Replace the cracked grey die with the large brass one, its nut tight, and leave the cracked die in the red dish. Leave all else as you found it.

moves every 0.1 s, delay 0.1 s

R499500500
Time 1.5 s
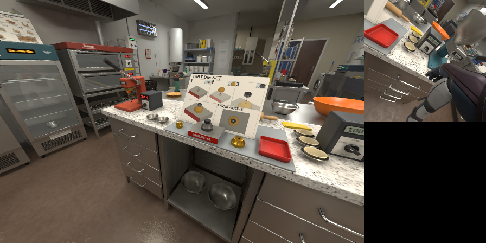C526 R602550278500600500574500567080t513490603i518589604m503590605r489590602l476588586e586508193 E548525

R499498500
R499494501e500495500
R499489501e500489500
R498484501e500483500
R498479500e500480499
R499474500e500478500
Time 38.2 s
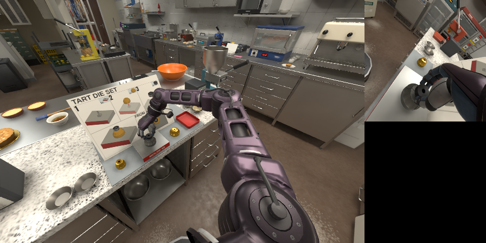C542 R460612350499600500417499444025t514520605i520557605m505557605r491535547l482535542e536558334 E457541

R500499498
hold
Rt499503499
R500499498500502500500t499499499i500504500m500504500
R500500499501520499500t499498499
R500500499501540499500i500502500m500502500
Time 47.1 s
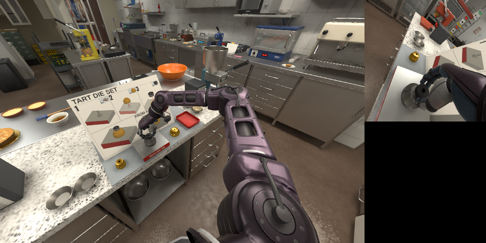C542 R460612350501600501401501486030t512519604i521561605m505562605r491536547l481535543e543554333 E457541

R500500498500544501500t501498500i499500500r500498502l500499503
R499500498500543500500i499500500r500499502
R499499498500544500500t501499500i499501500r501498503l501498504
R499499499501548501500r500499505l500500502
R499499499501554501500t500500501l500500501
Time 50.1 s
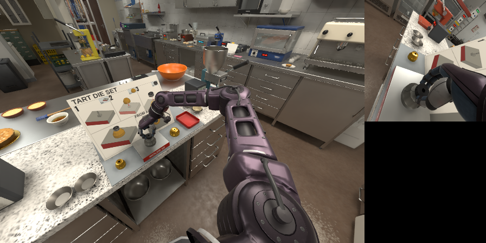C542 R460612350501600500407501464022t512523604i520558605m505557605r492535547l482535542e542555334 E457541

Rt500499500i500501500m500501500r500499501
Rt500499500i500502500m500502500
hold
Ri500499500
Rt500502500m500499500
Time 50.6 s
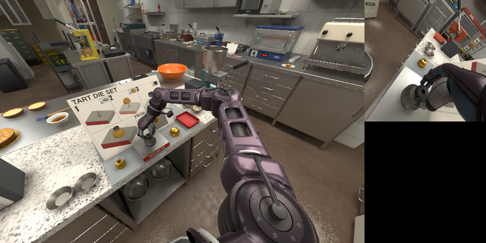C542 R460612349500600500418500443027t512519605i520559605m505559605r492534548l482535542e536558335 E457541

hold
R500500499500512499500t500498500i500504500m500503500
R500500499500533499500t500497499i500504500m500504500
R500500499500548499500
R501499498501550500500t500498500r500500502l500499503
R500499498501547501500r500501504
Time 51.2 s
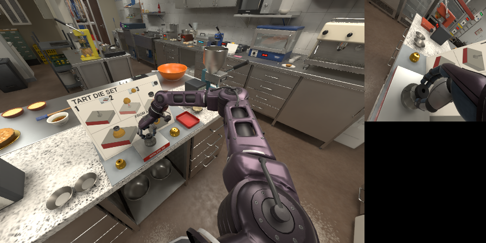C542 R460612350502600500401502485033t512517604i520562605m505562605r492534548l482535543e544554333 E457541

R499499497500545501500t501500500r500500504l500498505
R499499498500544501500l500500503
R499499499500545500500r500500502l500500502
R499499500501550500500r500500503l501499503
R499499500501556500500
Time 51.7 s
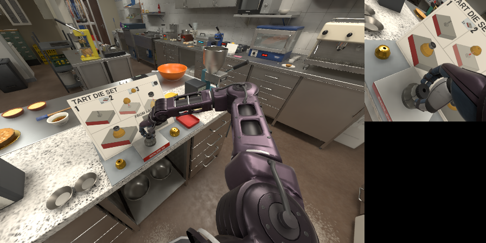C542 R461612349501600499414501551033t513516604i520562605m505562605r492534553l482534548e546552333 E457541

R498499499501559501500l500500501e462492506
R498500499501559500500e448476503
R498500499501558499500e438460497
R500500499501559498500t500504500i500495500m501495500l500500501e430451487
R501498500501560499500e429453479
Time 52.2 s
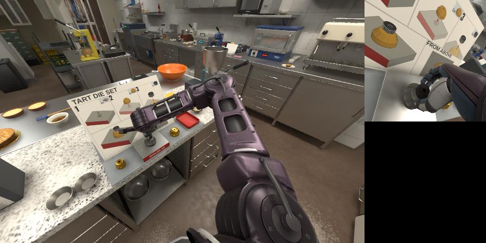C542 R460612349500600499492501600033t513516604i520562605m505562605r492534555l482533549e526545334 E457541

R501497500501554499500t500504500i500495500m500498500e439466477
R500497499501534499500t500503500i499500500m500501500e462481483
R500498498500508499500t500501500i499498500m500498500
R501499499500477499500t501513497i499492498m500492498r499500499l501500498e511491500
R501499499499455500500t502524492i498485496m499486495r500500497
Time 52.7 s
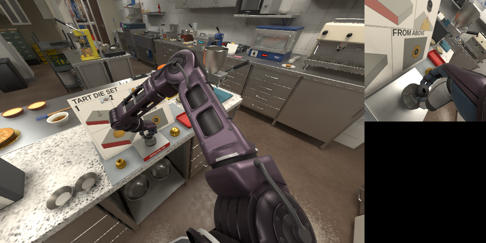C542 R461612350500600500556500583027t513520604i520559606m505560606r492534555l482533550e504530326 E457541

R501499498499443500500t503530487i498483494m499485493e549502512
R500499497499441500500m499487495l500500498e565523518
R500499498500441501500t502530488i498482494m500486494r500500498l500500498e572539517
R500499498500441501500t501528488r500500498e569543510
R500499498500440501500t500526490i498484495m501486495r499500498l501500498e558541503
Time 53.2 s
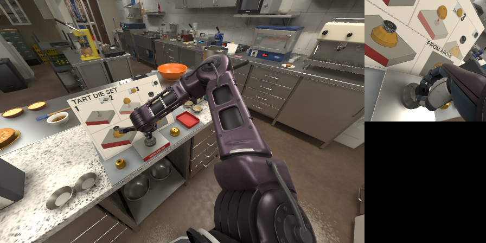C542 R460612349501600499472501596021t514523604i520557605m504557605r492534552l482533547e527536332 E457541

R500499498500442500500t500522492i498487496m500489496r500500498
R500499499500449501500t500518494i498489497m500490496r500500498l500500498
R500499499500455501500t500515496i498491498m500491497r500501498l500500498
R500499500499459501500t501512497i498492498m500493498e506513500
R499499500499459500500t502511497l500501499e502524502
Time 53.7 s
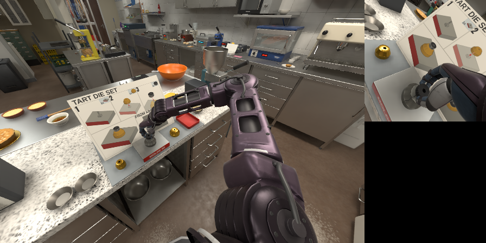C542 R460613349501600500407501537022t511522604i521557605m505557605r492534549l482533545e544546333 E457541

R500499499500458500500t502511497i498494498m500494498r500501499e498531503
R500499499500454501500t502513497i498493498
R500499499500448501500t501518495i498490497m500492497l500501499
R499498498499455501500t502525491i498486496m500488495r499501499
R499496498500473501500t502526491i498485496m500487495
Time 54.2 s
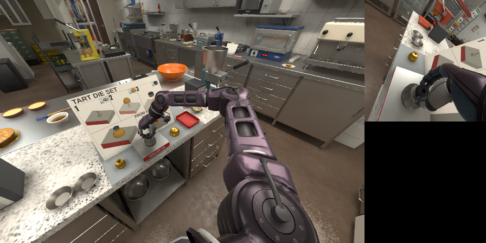C542 R460612350501600500411501455022t512522604i520557605m505557605r492535547l482535543e537558335 E457541

R500496498
Rt502525491i498487496m500489496
Rt502517495i498491497m500493498
Rt501511497i499494498m500496499
Rt501508498i499495499m501497499
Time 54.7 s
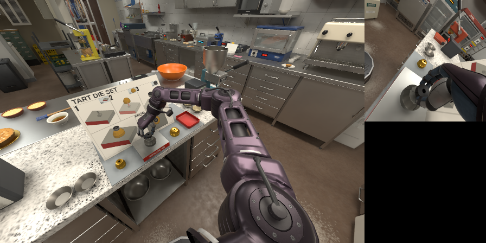C542 R460611349500600500418500443022t512521604i520556606m505557605r491536547l482535543e536558335 E457541

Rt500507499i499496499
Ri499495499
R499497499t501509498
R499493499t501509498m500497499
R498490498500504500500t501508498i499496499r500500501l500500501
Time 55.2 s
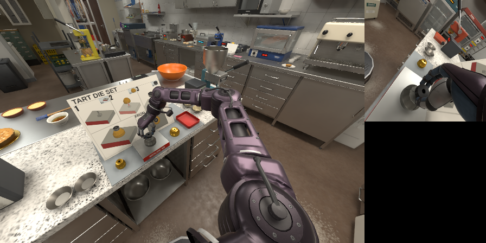C542 R460610350500600500418500443024t512520605i520557606m506557605r491536547l482535543e536558335 E457541

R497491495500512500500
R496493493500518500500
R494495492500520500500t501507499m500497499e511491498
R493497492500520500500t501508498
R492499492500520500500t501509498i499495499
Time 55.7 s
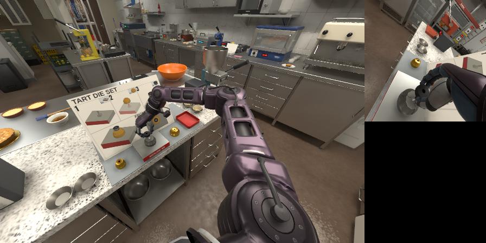C542 R459607348501600500408500460024t512520604i520557606m506557605r491536548l481535544e539555334 E457541

R492499491500521500500m500496499
R493499491500521500500r500500499
R493499491500520500500t501509498l500500499
R493500491500520500500
R492501491500521500500
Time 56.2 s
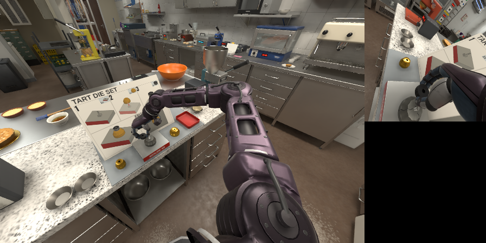C542 R455607344501600500400501494024t512521604i520557606m506557606r491536547l481535543e542552334 E457541

R493501491500521500500e496491500
R493503492500520500500e495491500
R494505493501520500500e493497501
R495507494501521500500e493501501
R496508495500521500500
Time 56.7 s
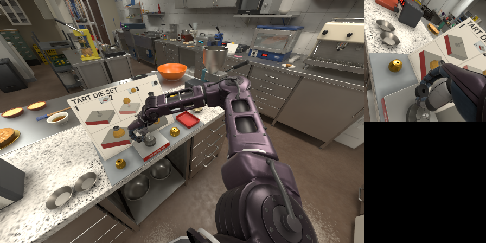C542 R452608341501600500404501528024t512521604i520557606m506557606r491536547l481535543e539548334 E457541

R497509497500521500500
R499510498500521500500
R499510498500521501500
R499509498500520501500
R500511499500518500500
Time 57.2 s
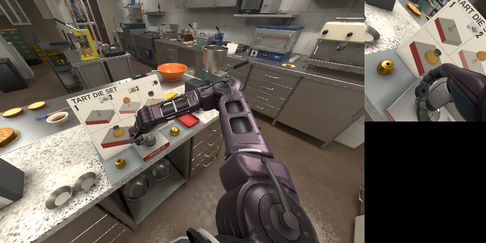C542 R451613340500600500422500563024t512521604i520557606m506557606r491536547l481535543e533551335 E457541

R500514499501513500500
R500516499501507500500
R500514498
R500510499500501499500t501505499i500497499m500498499
Rt500499500i500499500m500499500
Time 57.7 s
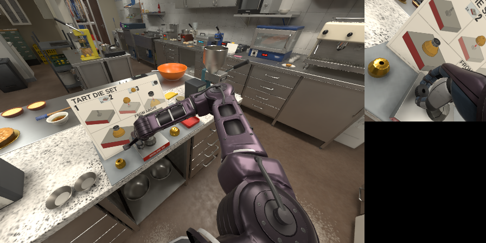C542 R451619340500600500433500574024t512521604i520557606m506557606r491536547l481535543e531554335 E457541

R500501499500500500500t500498500i500502500m500502500
Rt500496500i500505500m500505500
Rt500494500i500509500m500508500r500500501l500500501
Rt500495500i500507500r500497503l501498503
Rt500498500i500503500m500503500r500498505l501499503
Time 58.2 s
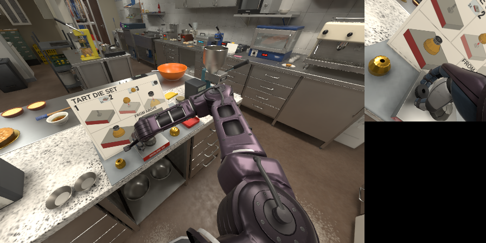C542 R451621340500600500433500574036t512515604i520564606m506563606r491536548l481535543e530555335 E457541

Rr500499503l501499505
Rr500500502
Rr500500502l500499503
Rl500500501
Rr500500502l500500501
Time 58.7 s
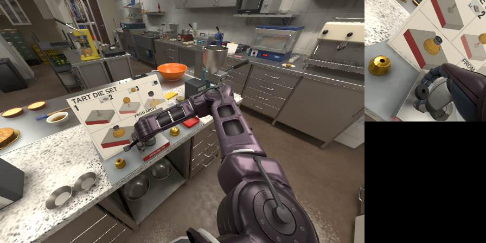C542 R451620340500600500433500574038t512514604i520565606m506565606r491534553l482533549e530555335 E457541

Rr500500502
hold
Rr500500502
Rr500500501
R499500499
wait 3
R500491499t500488500i500511500m500511500
R501482499t500485500i500515500m500515500e502488499
R503472501
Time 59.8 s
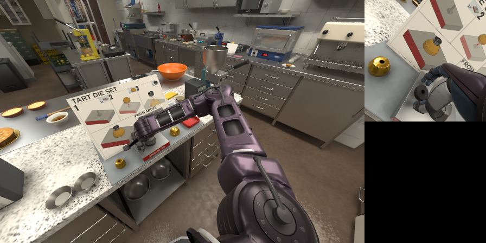C542 R451618340500600500433500574056t512505605i520574606m506574606r491534555l482533550e531553335 E457541

R507470505
R515477515
R522490522
R522507521
R516518515
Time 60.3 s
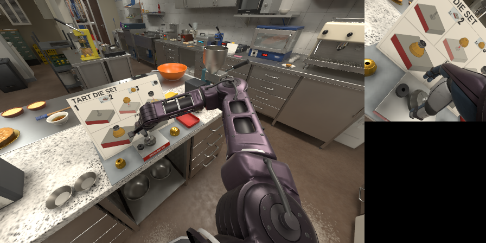C542 R457609347500600500433500574068t512499604i520580606m506580606r491534555l482533550e538549334 E457541

R507523507e505508500
R502522502e498507501
R500518499
R500513498
R500507498
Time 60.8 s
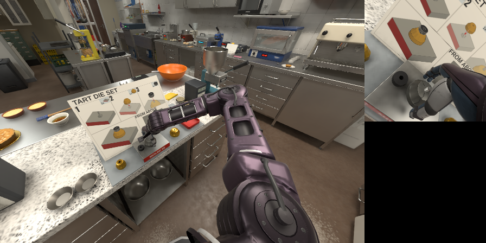C542 R460621350500600500433500574068t512499604i520580606m506580606r491534555l482533550e541556334 E457541

hold
R500500499
Rt500507500i500496500m500495500
Rt500513500i500490500m500489500
Rt500512500i500490500m500488500
Rt500512500i500490500m500488500
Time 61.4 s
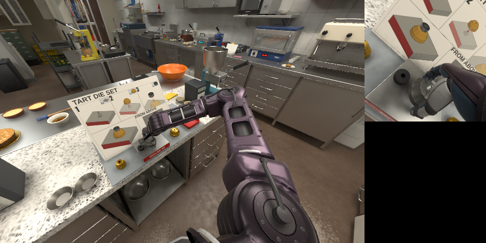C542 R460622350500600500433500574057t512505604i520575606m506575606r491534555l482533550e540556334 E457541

Rt501510500i499498500m500495499
Rt503533493i499487499m499485496r500500498l501500499
Rt505551480i498477496m499476492l501500498
Rt506554475i498472494m499472490r500500497
Rt507554474i497470493m499470489l501500498
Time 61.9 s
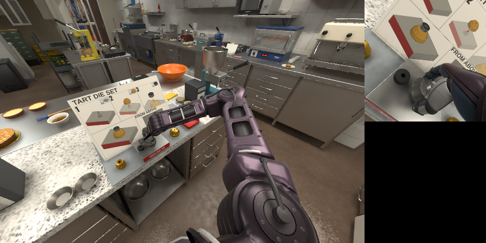C542 R460622349500600500433500574050t512509605i520572606m505572605r492533554l482533548e540556334 E457541

Rm499469489r500500498l500500498
Rr500500498
Rr500500498l500500498
hold
Rt506553473r500500498l500501498
R499497499
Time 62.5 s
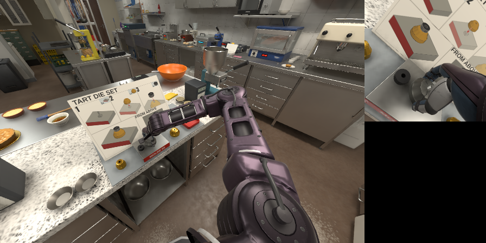C542 R460622350500600500433500574050t513510605i520572606m504572605r492533550l482533545e541556334 E457541

R499493499
R499488499t505553474r500501499l500501499
R500482499
R500479499
R500476499
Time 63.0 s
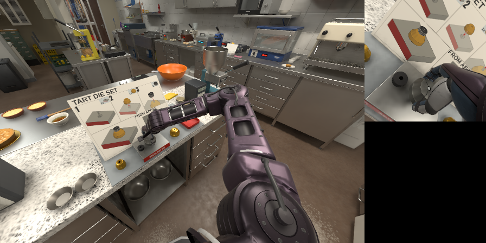C542 R460618349500600500433500574050t512510605i519572606m504572605r492534548l482535543e541555334 E457541

R502473501r500501499l500500499
R507471506
R515477514
R525488525
R533497533t505553474r500501499e529500491
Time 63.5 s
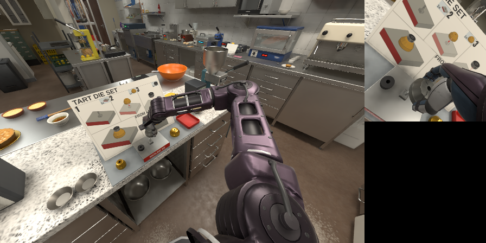C542 R464607354500600500433500574050t512510605i519572606m504572605r492535547l481535543e546551333 E457541

R538500538
R538499538
R538499538
R538499538
R539500538501501500500
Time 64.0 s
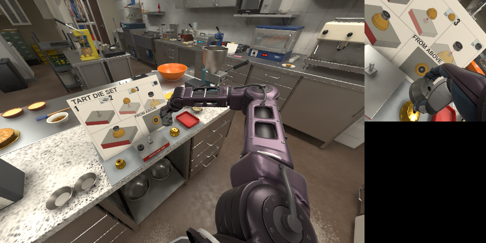C542 R484607375500600500433500574050t511510605i519572606m504572605r492536547l481535542e559552328 E457541

R538500538
R538499538
R535500536
R532502532e497501501
R526506526e494501503
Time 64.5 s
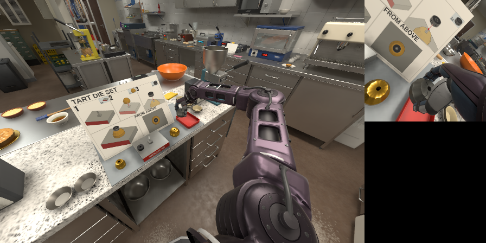C542 R500609392500600500433500575050t511510605i519572606m504572605r492536547l481535542e562554327 E457541

R521512520
R514516513
R508517507
R503512502
R501506499
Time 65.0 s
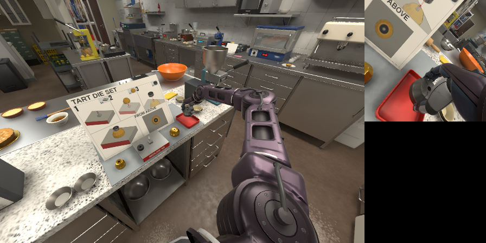C542 R508616400500600500433500575050t511510605i519572606m504572605r492536547l481535542e559556328 E457541

hold
hold
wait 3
R499496497
hold
hold
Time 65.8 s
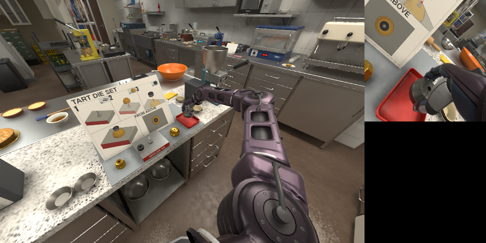C542 R508617400500600500433500575050t511510605i519572606m504572605r492536547l481535542e558557328 E457541

R500497498
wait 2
R500506495
R501514492
R502520493
R501519496
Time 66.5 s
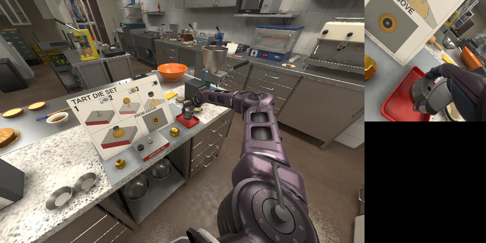C542 R509621399500600500433500575050t511510605i519572606m504572605r492536547l481535542e559558328 E457541

R500516498
R499513498t504544484i498477496m501476493
Rt500516498i499492500m501491499
Rt500499500i500501500m500501500
Rt500497500i500503500m499503500
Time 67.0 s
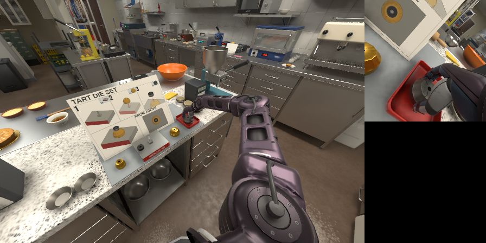C542 R509628399500600500433500575053t510508605i519573606m504573606r492536547l481535542e557561329 E457541

Rt501496499i500505500m499505500
R500499498t502486498i500510500m500513499r500500503l500499503
Rt502490499i500510499m501509499r500499503
Rt501496500i500503499m502502499r500498506l501498505
Rt501503501i500496500m501494500r500499503l501499502
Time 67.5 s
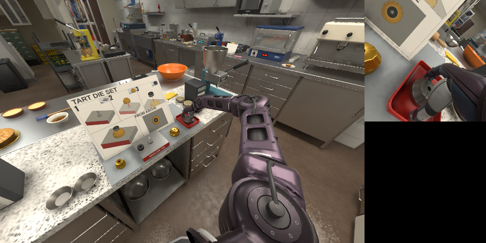C542 R509628399500600500433500575075t512496603i519583605m504584605r492535550l482534546e558561329 E457541

Rt500504501i501494500
Rr500500502l500500501
Rt500502500
hold
Rr500500502l500500501
Rl500500501
Rl500500501
Rl501500502
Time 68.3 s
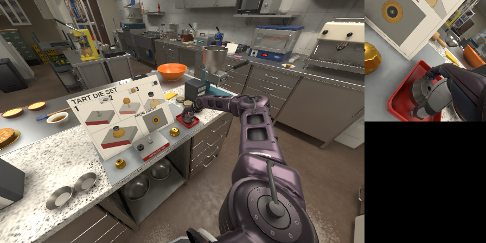C542 R509628399500600500433500575064t512501604i520577605m505578605r492534555l482533550e558561329 E457541

hold
R500493499
R500481499
R497469495t500498500i500502500m501501500
R491463488
R483470477
R474483466m500501500
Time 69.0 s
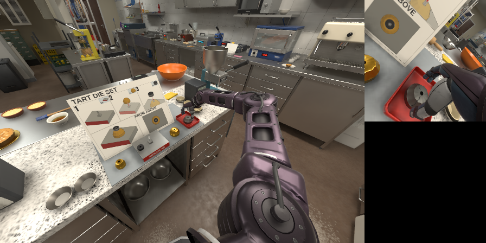C542 R507617396500600501434500575067t512499604i520579605m506579605r492534555l483533550e562557327 E457541

R469495460e507493495
R469499460499499500500e502494498
R472501464
R476502468
R482505476
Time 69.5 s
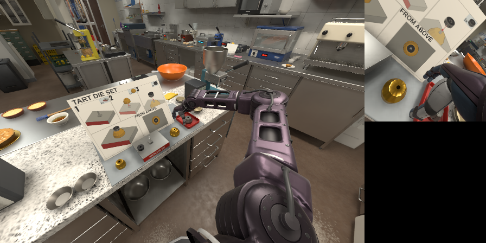C542 R495615380500600500433500574068t512499604i520579605m506580605r492534555l483533550e564555326 E457541

R488511484
R493512491
hold
hold
hold
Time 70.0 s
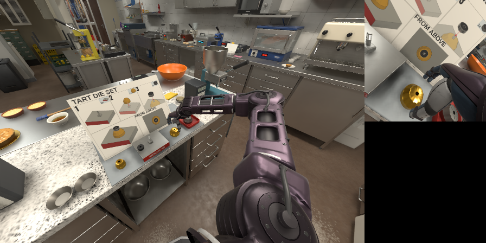C542 R489619373500600500433500574068t512499604i520579605m506580605r492534555l483533550e563556327 E457541

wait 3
R499500500
hold
hold
R500500499
hold
R500501499
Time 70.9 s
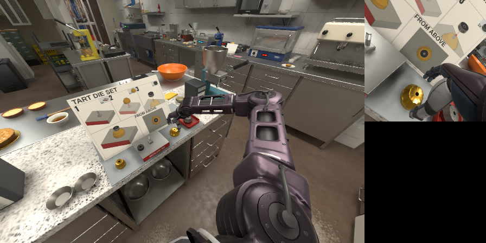C542 R489619374500600500433500574068t512499604i520579605m506580605r492534555l483533550e562556327 E457541

R500508499
R499515499
R500521499
R499521499501500500500
R500517499
